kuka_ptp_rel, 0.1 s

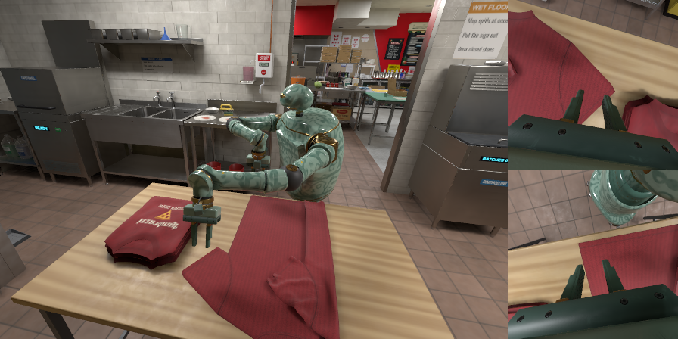R joints 106 -2 -89 104 -122 109 -172, 357 87 922, 0 1 -100, -89 45 1, 34. L joints 99 40 -77 51 97 -111 108, 675 462 927, 14 32 -94, 89 -45 -2, 34. Torso joints 231. Base. Camera 690 1053 1467, -28 -86 -43, -95 30 2

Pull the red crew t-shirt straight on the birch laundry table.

R: PTP_REL {A1 -0.01, A2 0.05, A3 0.01, A4 0.05, A5 0.00, A6 -0.01, A7 0.01}
L: PTP_REL {A1 0.01, A2 -0.01, A3 -0.01, A4 0.03, A5 0.01, A6 -0.03, A7 0.05}
SET_base({forward 0.0, left 0.3, turn_left -0.17})
